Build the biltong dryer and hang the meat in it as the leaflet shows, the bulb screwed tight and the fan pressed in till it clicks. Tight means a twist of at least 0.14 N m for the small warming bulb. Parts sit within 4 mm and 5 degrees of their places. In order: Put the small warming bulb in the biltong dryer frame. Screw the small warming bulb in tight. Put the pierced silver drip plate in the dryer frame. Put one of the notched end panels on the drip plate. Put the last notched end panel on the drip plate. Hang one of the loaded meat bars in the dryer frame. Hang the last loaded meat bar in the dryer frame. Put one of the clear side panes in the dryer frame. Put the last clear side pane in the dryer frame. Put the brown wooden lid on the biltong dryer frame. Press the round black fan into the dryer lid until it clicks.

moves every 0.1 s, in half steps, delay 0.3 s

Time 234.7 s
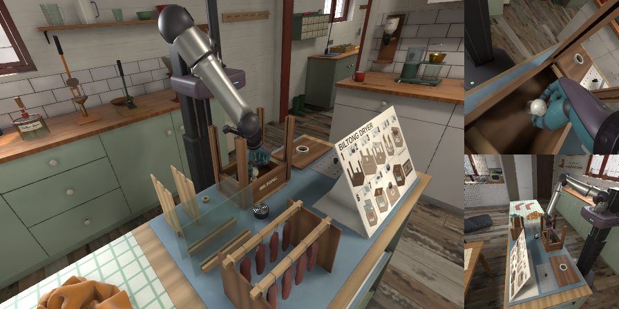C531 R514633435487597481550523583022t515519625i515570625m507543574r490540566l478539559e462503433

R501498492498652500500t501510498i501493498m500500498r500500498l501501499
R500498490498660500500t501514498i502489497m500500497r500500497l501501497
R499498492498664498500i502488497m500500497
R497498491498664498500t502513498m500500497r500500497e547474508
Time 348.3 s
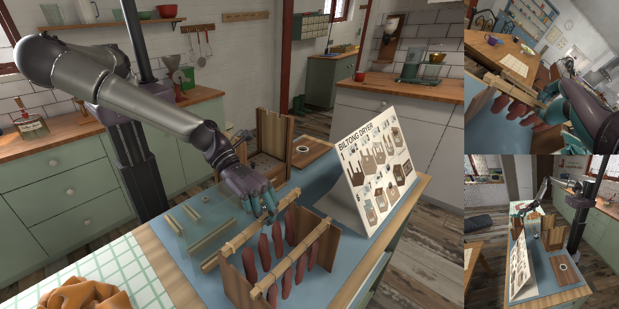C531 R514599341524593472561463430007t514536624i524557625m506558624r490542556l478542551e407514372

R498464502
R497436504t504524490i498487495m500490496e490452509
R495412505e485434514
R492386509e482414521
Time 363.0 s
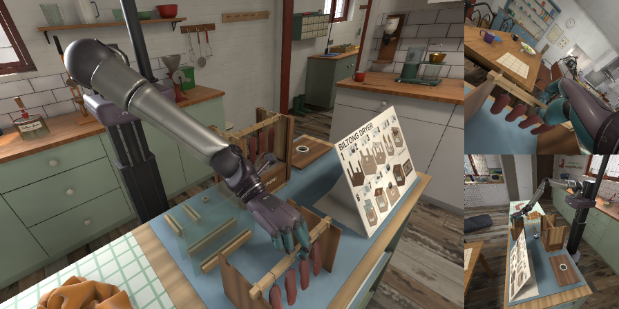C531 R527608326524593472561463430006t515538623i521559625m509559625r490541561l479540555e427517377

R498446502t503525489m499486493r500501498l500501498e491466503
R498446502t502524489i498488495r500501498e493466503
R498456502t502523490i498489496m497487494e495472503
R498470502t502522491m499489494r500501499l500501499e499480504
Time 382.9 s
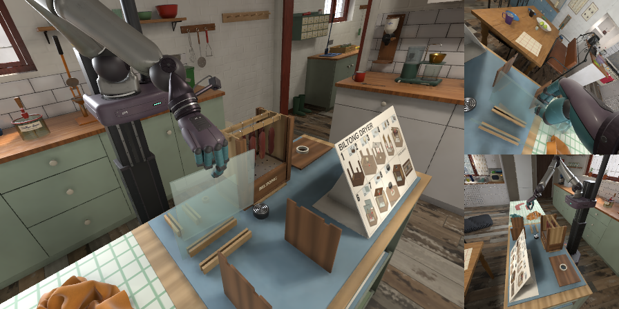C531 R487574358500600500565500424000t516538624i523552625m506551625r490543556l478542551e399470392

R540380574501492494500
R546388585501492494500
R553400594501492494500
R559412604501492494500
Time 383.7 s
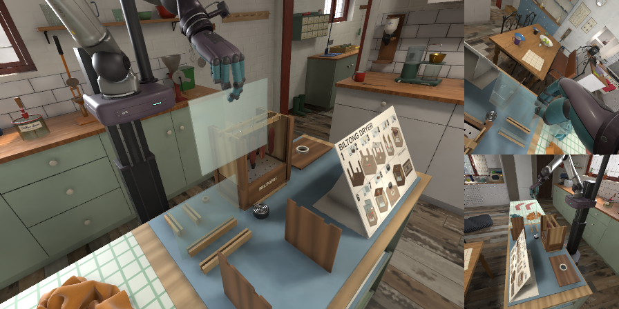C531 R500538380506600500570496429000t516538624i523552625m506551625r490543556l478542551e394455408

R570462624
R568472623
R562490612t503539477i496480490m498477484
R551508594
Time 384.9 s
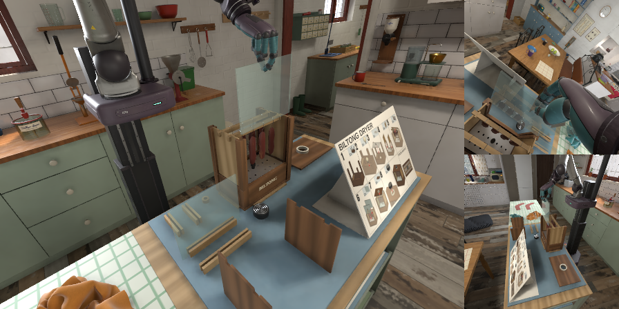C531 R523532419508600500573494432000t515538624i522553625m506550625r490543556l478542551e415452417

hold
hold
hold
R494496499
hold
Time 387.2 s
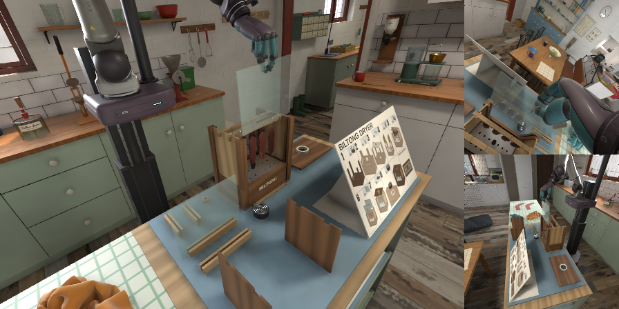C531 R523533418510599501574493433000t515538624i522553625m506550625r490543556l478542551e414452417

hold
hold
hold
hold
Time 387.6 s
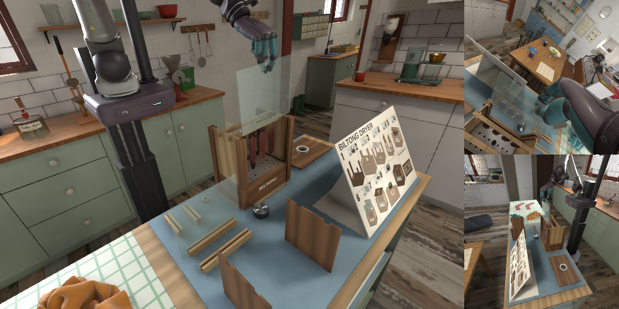C531 R523533418511599501574493433000t515538624i522552625m506550625r490543556l478542551e414452417

R496498501
R496500501
R496502501500502500500
hold
R496502501
R496502501
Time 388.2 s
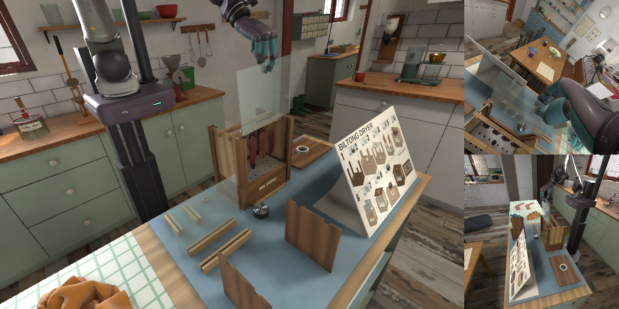C531 R523533418511599501574493433000t515538624i522552625m506550625r490543556l478542551e414452417

R496504499
R496504499
R496506499
Rt501539478i497481490m498476483
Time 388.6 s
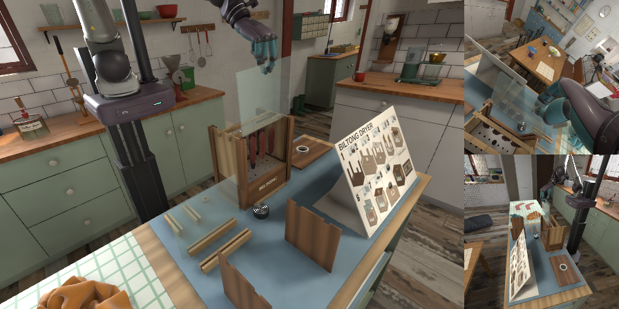C531 R523534419510599501573493432000t515538624i522552625m506550625r490543556l478542551e415452417

hold
hold
hold
hold
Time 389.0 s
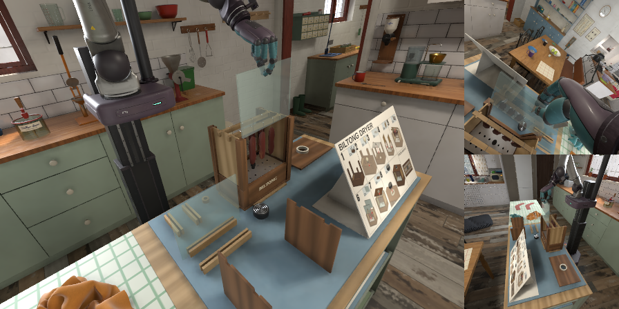C531 R523536419510599501573493432000t515538624i522552625m506550625r490543556l478542551e415453417

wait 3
R496498499
R496500499
R494502497
R494502499500502500500
R494502499
hold
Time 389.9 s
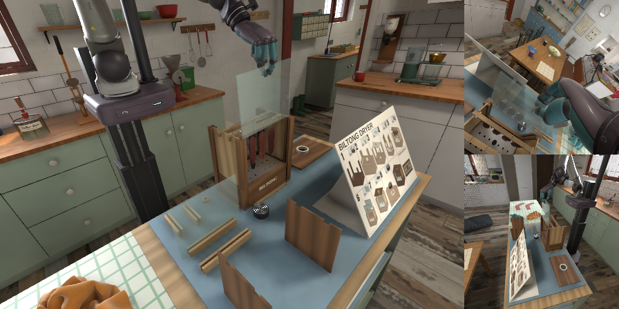C531 R523536418510599501573493432000t515538624i522552625m506550625r490543556l478542551e415453417

R496500499
R496502499
R496502499
R496504501
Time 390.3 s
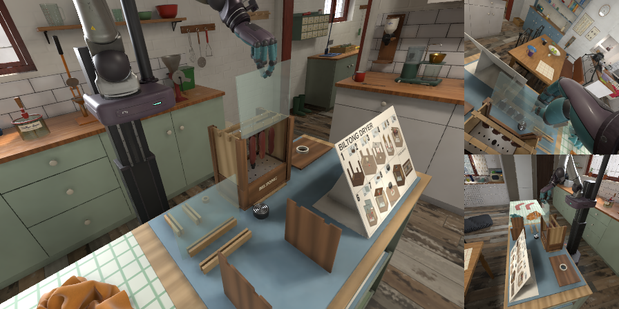C531 R523537418510599501573493432000t515538624i522552625m506550625r490543556l478542551e416453417

R496502501
hold
hold
hold
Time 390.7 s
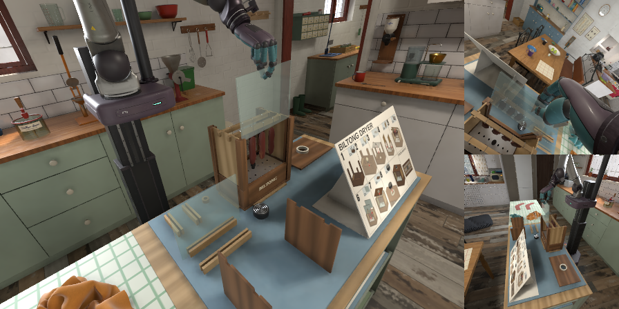C531 R523537418510599501573493432000t515538624i522552625m506550625r490543556l478542551e416453416

hold
hold
Rt500538478i497482491m498476482
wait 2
R499504504497500504500
R503512507495500505500i496483492
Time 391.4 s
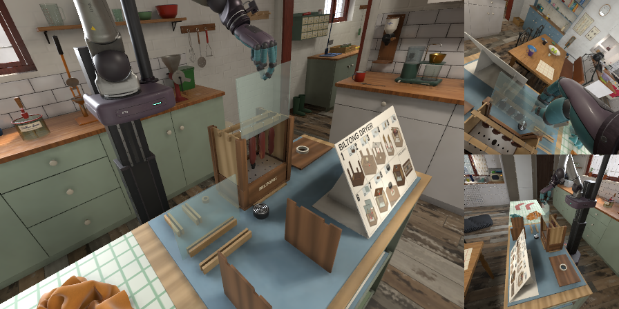C531 R523538418510599501573493432000t515538624i522552625m506550625r490543556l478542551e416453416

R507526509495498505500
R507538509495498505500i496484492
R503558507t500539478i494487494
R499576504i495485493
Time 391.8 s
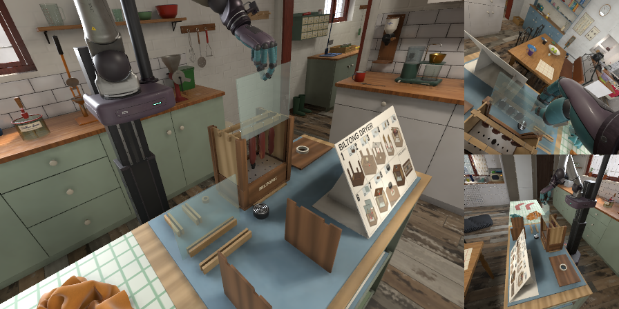C531 R523539418509600500573494432000t515538624i524552625m506550625r490543556l478542551e417454416

R496590501i498479489
R496596501i497481491
R496598499i496483491
R496598501
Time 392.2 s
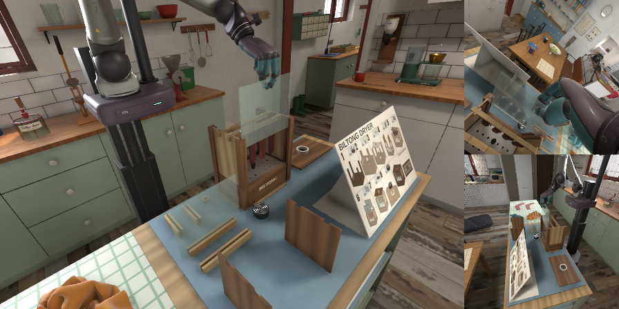C531 R525547419507600498573494432000t514538624i522553625m506550625r490543556l478542551e423456415

R496600501
R496598501i495486493
R496590501
R496580501
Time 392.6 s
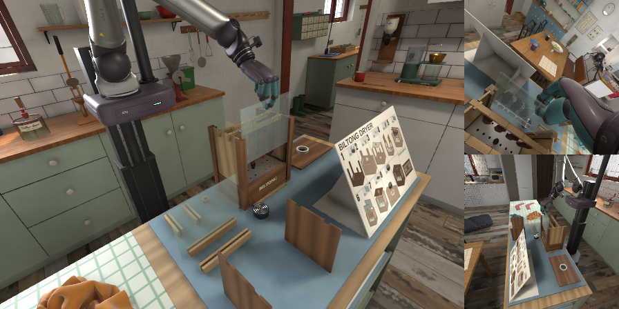C531 R525561419506600498573494432000t514538624i524552625m506550625r490543556l478542551e430462412

R496562501i496482492
R496546499
R496526501
hold
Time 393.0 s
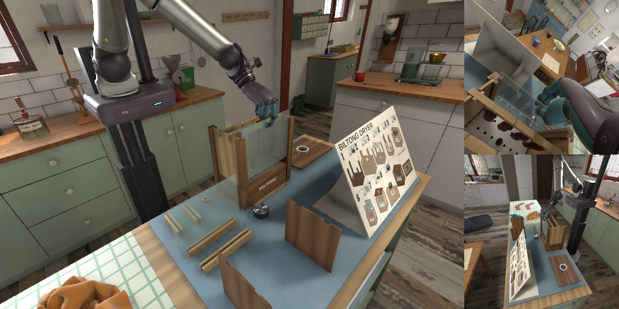C531 R525578419506600498573494432000t514538624i523553625m506550625r490543556l478542551e438469409

hold
hold
hold
hold
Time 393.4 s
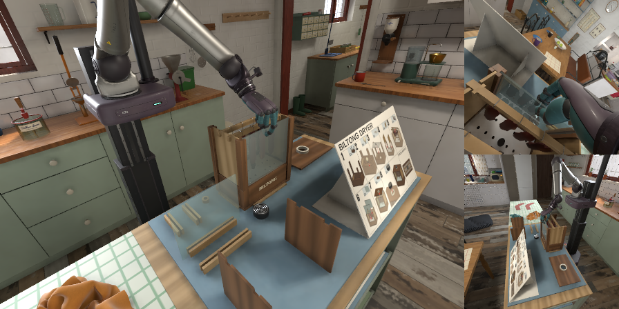C531 R525584420507600498573494432000t514538624i523552625m506550625r490543556l478542551e442473408

hold
R496500499t500521491i498491496m499487492
Rt499500500i500499500m500499500
Rt500498500i500502500m500502500
Rt500496500i500504500m500504500
Rt500491499i501511499m500513499r500499502l500499501
Rt500482499i500520499m500522499r500497503l501498505
Rt500488500i500516500m500517500r500498506l500499504
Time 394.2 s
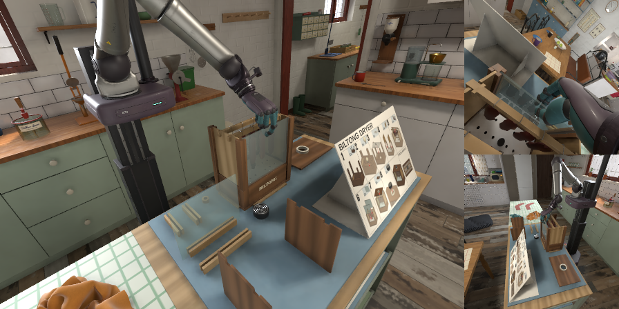C531 R524584419507600498573494432002t515536624i524554626m506552626r490543556l478542551e441473408

Rt500494501i499509501r500499504l501498504
Rm500501501l500499504
Ri500499500r500500502l501499504
hold
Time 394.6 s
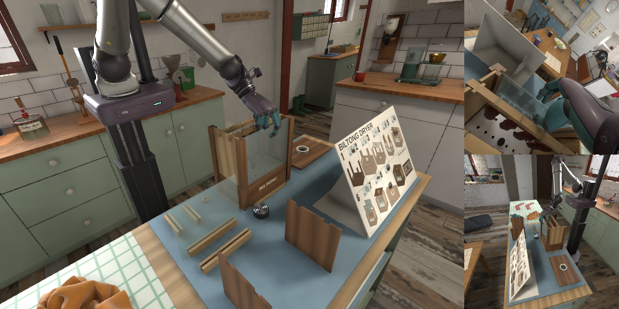C531 R524584419506600498573494432034t515522623i524571625m506571625r490540559l479540554e442473407

Rr500500502
R498490500r500500502l500500501
R498474500
R493452495r500500502e473476505
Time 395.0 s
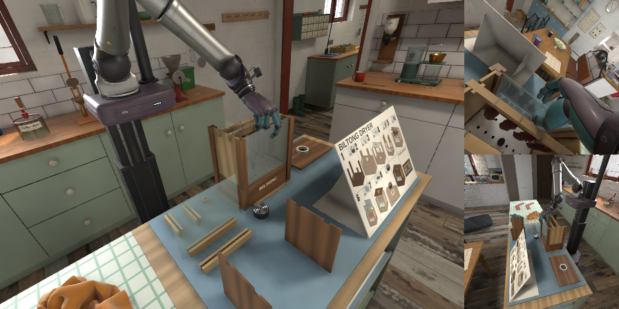C531 R524584419506600498573494432035t515522624i524572625m506572626r490541563l479539559e442473408

R484432487500502500500e454462506
R465426468
R443432443502504502500
R424448422502504502500
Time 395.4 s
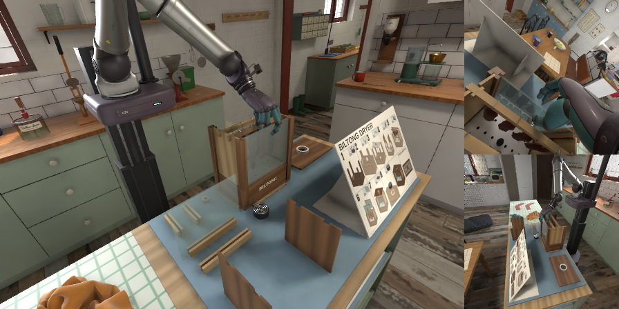C531 R524580419506600498573494432035t515522624i524572625m506572626r490540565l479539559e440471408

R410468409501506504500
R403486404502506502500
R401500402501506504500
R399514402501506504500e429486488
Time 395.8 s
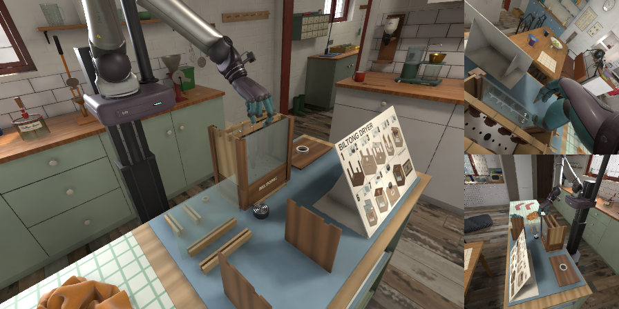C531 R516570410506600498572495431035t515522624i524572625m506572626r490541566l479539559e428463409

R401526404501506504500
R402538406
R406550411502506502500
R407560413502506502500e455528454
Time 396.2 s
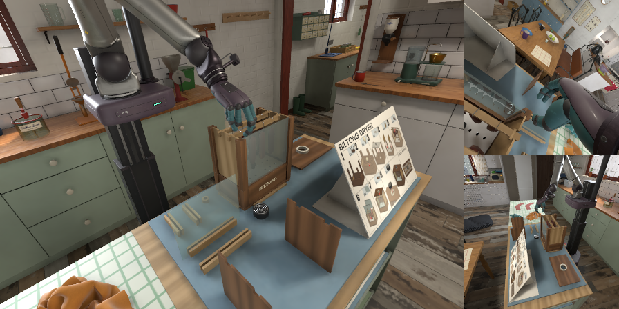C531 R501570395504600499570497429035t515522624i524572625m506572626r490541566l479539559e416458409

R412570420501506504500e455542442
R419580427e457556430
R430588437502504502500e462568425
R445584452500504502500e471570430
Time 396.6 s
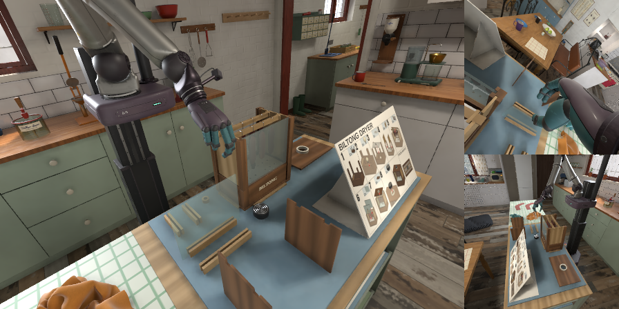C531 R487578381502600500568498426035t515522624i524572625m506572626r490541566l479539559e407459404

R465572470e480564442
R480550486e489548460
R491528494500502500500e496528477
Re500514490
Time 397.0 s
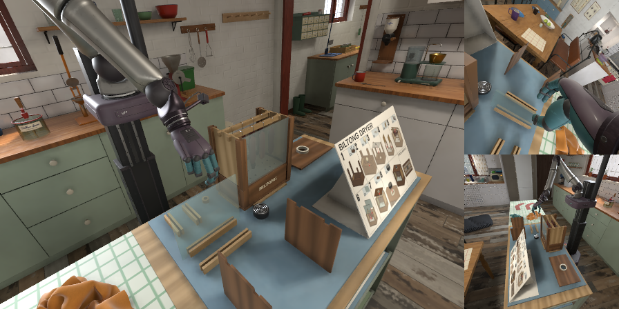C531 R477591371500600500566500425035t515522624i524572625m506572626r490541566l479539559e401469393

hold
R498500502
hold
hold
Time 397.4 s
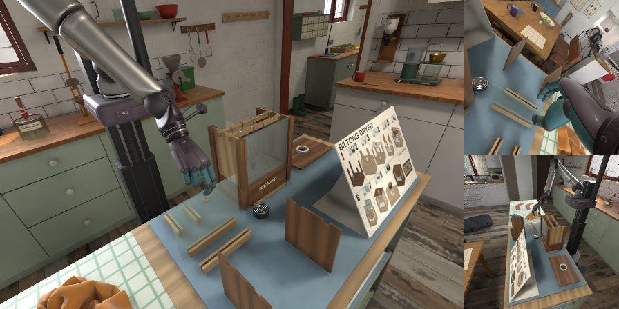C531 R475596369500600500565500424035t515522624i524572625m506572626r490541566l479539559e400475388

hold
hold
R500500502
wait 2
R500500502e491510490
Re470528477
Re447548465
R498498502e432566458
Re426578457
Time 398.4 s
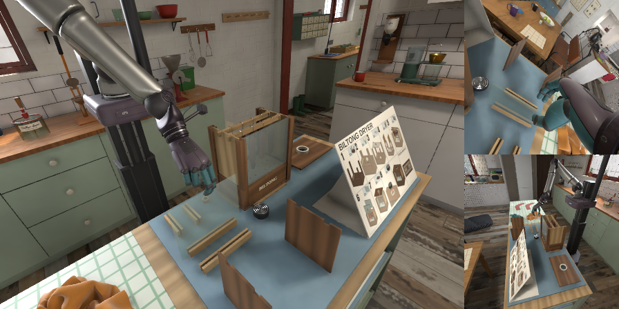C531 R475596369500600500565500424035t515522624i524572625m506572626r490541566l479539559e400475387

Re426588459
Re428598461
Re442582472
hold
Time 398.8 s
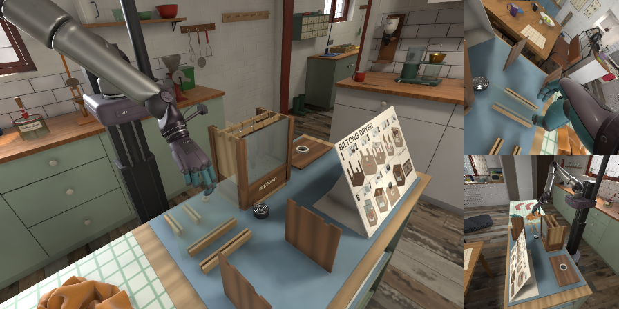C531 R475596370500600500565500424035t515522624i524572625m506572626r490541566l479539559e391484382

hold
hold
hold
hold
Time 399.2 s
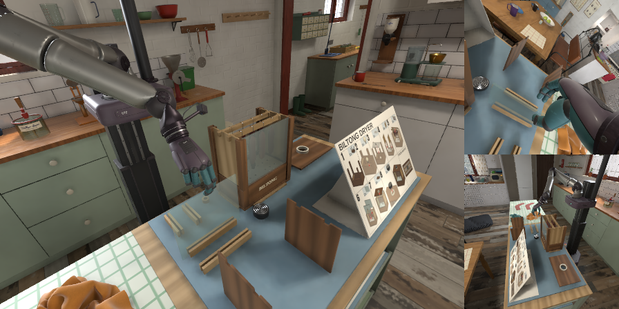C531 R475596369500600500565500424035t515522624i524572625m506572626r490541566l479539559e381496377

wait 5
R499516504t500505500i500495500m500494500
R499532504e504530489
R499546504t500505500i500495500m500494500e507548483
R500548502t500505500i500495500m500494500e507550483
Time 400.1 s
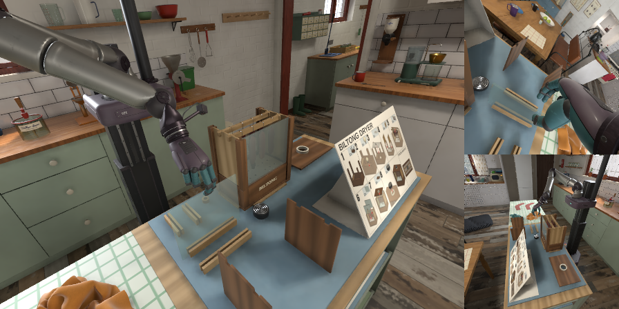C531 R475596370500600500565500424035t515522624i524572625m506572626r490541566l479539559e381497376

R500542502t500504500i500495500m500494500e506542487
R497534504t500504500i500495500m500494500e506532491
R497522504t500504500i500495500m500494500e503520494
R497510504500500500500t500505500i500495500m500494500e502508498
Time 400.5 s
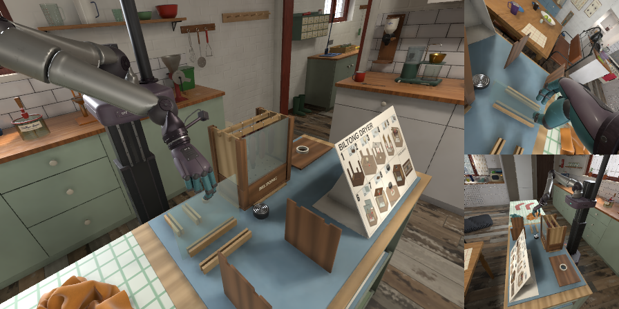C531 R475602370500600500565500424023t515527624i524566625m506565626r490541566l479539559e381503374

Rt500505500i500495500m500494500e502504498
R500500502t500505500i500495500m500494499
Rt500505500i500494500m500495499
Rt500501500i500494500m500499499
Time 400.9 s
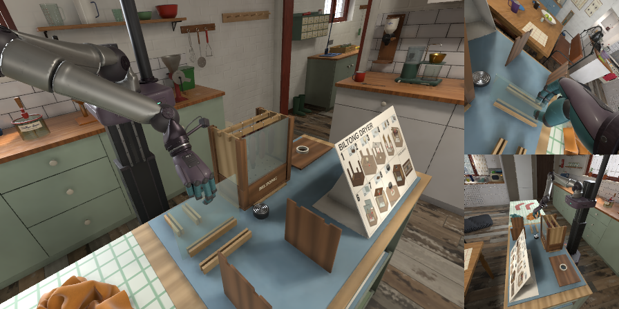C531 R475607370500600500565500424011t515533625i524559626m506557626r490541566l479539559e382507373

Rt501509497i499496498m500495497
Rt503526489i497490495m499488493r500500498l500501498
Rt506540478i495483490m498481488r500500497l501500497
Rt506542474i495481489m498479486
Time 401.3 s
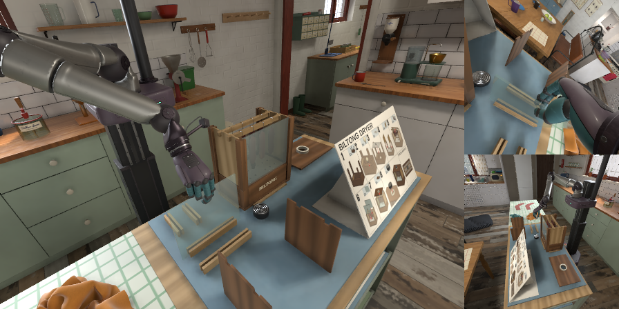C531 R475607370500600501565500424003t515536625i524554626m506553626r490541566l479539559e382507373

R498496502t506541475i495480489m498478486r500500497l501501497
R498484502i494481490r500500497l501500498
R498468502l500500498
R499448504i495480490r499500497l500500498e494458513
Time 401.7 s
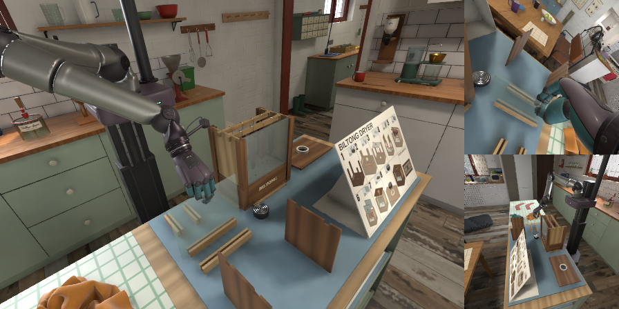C531 R475607370500600501565500424000t515539624i524552625m506552625r491541563l479539557e382507373

R499436504e493446519
R499436504r500501497l500501498e491450519
R497446504
R498464502
